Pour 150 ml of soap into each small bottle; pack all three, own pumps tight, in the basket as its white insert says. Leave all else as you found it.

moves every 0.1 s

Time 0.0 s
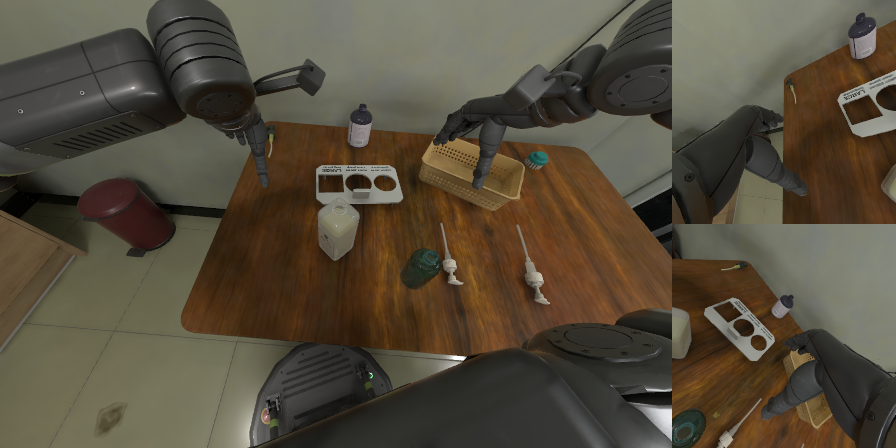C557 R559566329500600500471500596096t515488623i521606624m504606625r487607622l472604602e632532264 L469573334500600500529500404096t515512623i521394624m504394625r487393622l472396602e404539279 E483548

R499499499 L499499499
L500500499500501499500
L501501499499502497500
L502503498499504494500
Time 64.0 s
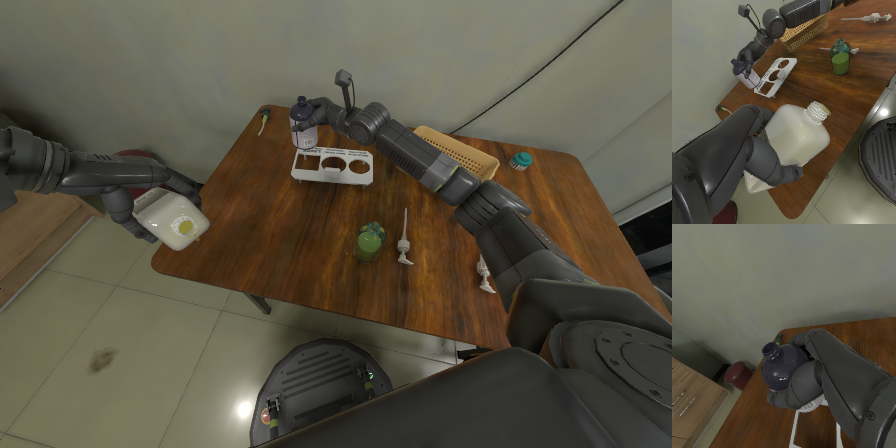C557 R478591388410543505505500600059t514508624i521580625m504584625r488586622l473590609e580584311 L435581299509599489438497421059t518492624i520418625m504418625r487419622l472421609e371556229 E483548

R465502454500485500500 L451487483e491495462
R465503455500485501500 L459488486e494496469
R466505456500484501500 L470491491
R467510455500484500500 L480494494
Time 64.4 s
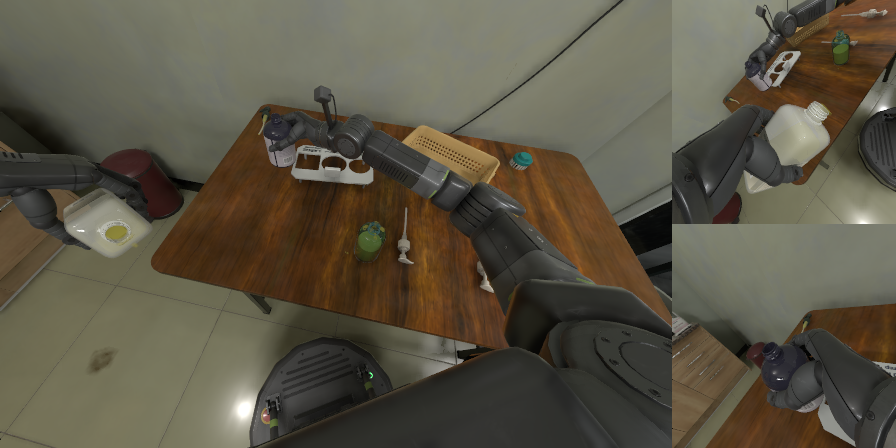C557 R464593370411542486484499599059t514508624i521580625m504584625r488586622l473590609e578586311 L419577294509599489438497421059t518492624i520418625m504418625r487419622l472421609e368554215 E483548

R468514456500484500500 L492496497
R469517458500484500500
R472518463500486500500
R477517469500488500500
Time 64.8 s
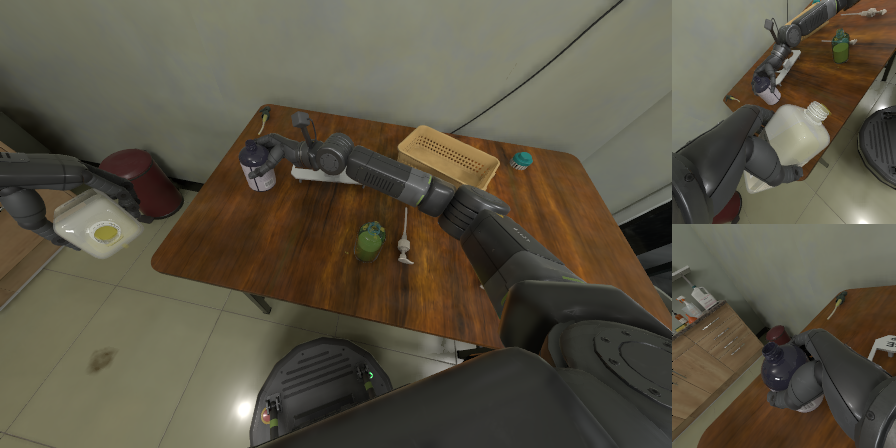C557 R451599357416543467463499593059t514508624i521580625m504584625r488586622l473590609e572586316 L417575297509599488439497421059t518492624i520418625m504418625r487419622l472421609e368552217 E483548

R484517477500491500500e489503501
R491515486500495500500e493502500
R496512493500498500500
R499510497 L501498499
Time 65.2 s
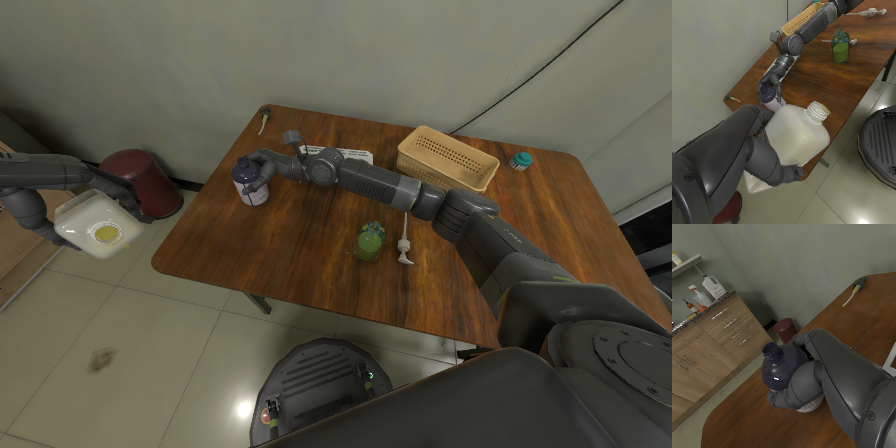C557 R447605351418543461457500590059t514508624i521580625m504584625r488586622l473590609e569588316 L417575297509599488439497421059t518492624i520418625m504418625r487419622l472421609e368552217 E483548

R501507499
R502504499 L501498499
hold
R501500500
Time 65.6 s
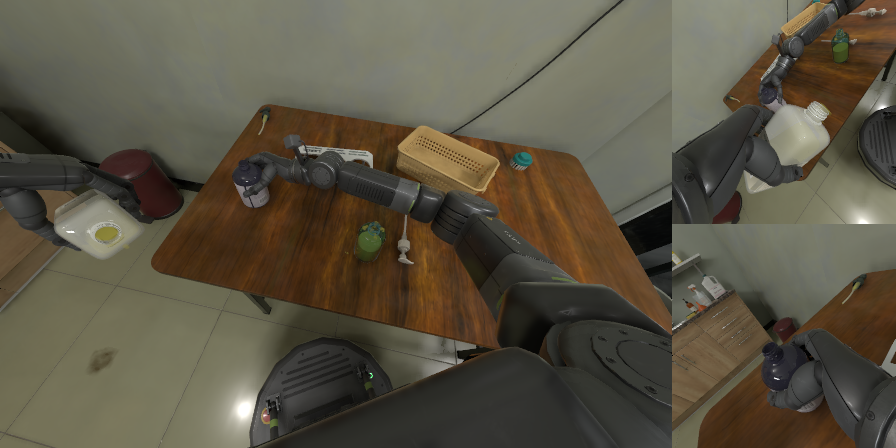C557 R448608348418543462458499591059t514508624i521580625m504584625r488586622l473590609e570591311 L418577293509599488438497421059t518492624i520418625m504418625r487419622l472421609e368554214 E483548

R501500500
hold
hold
hold
